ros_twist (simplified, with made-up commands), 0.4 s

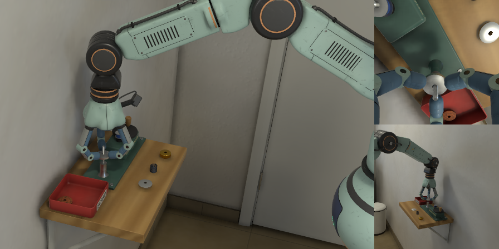R 587 220 61, 0 0 -100, -54 84 0, 25, tips 0 -23 132, 17 10 133, -17 9 133. Camera 141 1182 780, 22 -83 -51, -95 -31 9

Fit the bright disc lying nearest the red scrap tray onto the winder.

twist: {linear: {x: 0.000, y: 0.000, z: -0.038}, angular: {x: 0.00, y: 0.00, z: -0.02}}
gripper: {position: 0.010}
thumb: {thumb_x: 0.000, thumb_y: -0.015, thumb_z: 0.010}
index: {index_x: 0.020, index_y: 0.012, index_z: 0.013}
middle: {middle_x: -0.020, middle_y: 0.010, middle_z: 0.013}
